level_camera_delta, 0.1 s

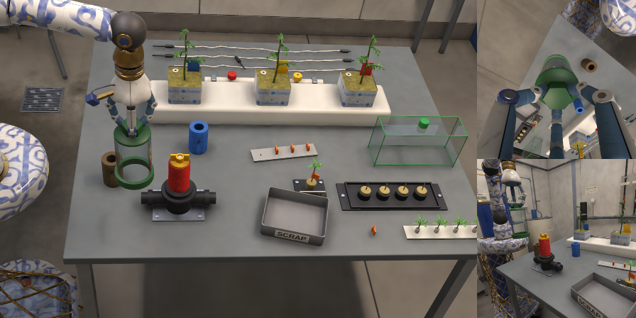R -153 970 1024, 0 100 0, -13 0 99, 34, tips 0 -23 146, 22 13 146, -22 13 146. Base. Camera 1326, 6 72 69, 100 -9 0

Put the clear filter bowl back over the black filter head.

R525471516500458500485t500529484i463478473m536480474 B500500500
